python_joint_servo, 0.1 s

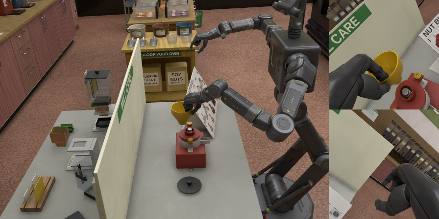R joints 98 94 -95 124 48 -36 48, 467 -384 362, 50 5 -87, 86 7 50, 22, tips 15 21 124, 15 73 125, 7 43 74, -10 40 66, -22 39 60. L joints 42 54 -29 108 67 -64 5, 515 248 286, 19 -14 -97, -84 49 -24, 0, tips 14 -38 124, 23 -50 126, 6 -52 125, -10 -43 56, -22 -42 51. Torso joints 384. Base. Camera 538 1673 1133, 6 -86 -50, -100 -3 -7
right.servo_j([1.712, 1.633, -1.658, 2.165, 0.844, -0.625, 0.835])
right.gripper.move(0.022)
right.move_thumb(0.015, 0.021, 0.124)
right.move_index(0.015, 0.073, 0.125)
right.move_middle(0.007, 0.043, 0.074)
right.move_ring(-0.010, 0.040, 0.066)
right.move_little(-0.022, 0.039, 0.060)
left.servo_j([0.741, 0.939, -0.499, 1.880, 1.162, -1.125, 0.087])
left.gripper.move(0.000)
left.move_thumb(0.014, -0.038, 0.124)
left.move_index(0.023, -0.050, 0.126)
left.move_middle(0.006, -0.052, 0.125)
left.move_ring(-0.010, -0.043, 0.056)
left.move_little(-0.022, -0.042, 0.051)
torso.move(0.384)
base.move(0.000, 0.000, 0.000)

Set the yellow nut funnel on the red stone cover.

right.servo_j([1.711, 1.632, -1.659, 2.165, 0.841, -0.625, 0.837])
right.move_middle(0.006, 0.043, 0.075)
right.move_ring(-0.010, 0.040, 0.065)
right.move_little(-0.021, 0.039, 0.060)
left.servo_j([0.644, 1.033, -0.452, 1.957, 1.212, -1.085, 0.101])
left.move_thumb(0.018, -0.057, 0.116)
left.move_index(0.020, -0.040, 0.121)
left.move_middle(0.005, -0.044, 0.121)
left.move_ring(-0.010, -0.044, 0.055)
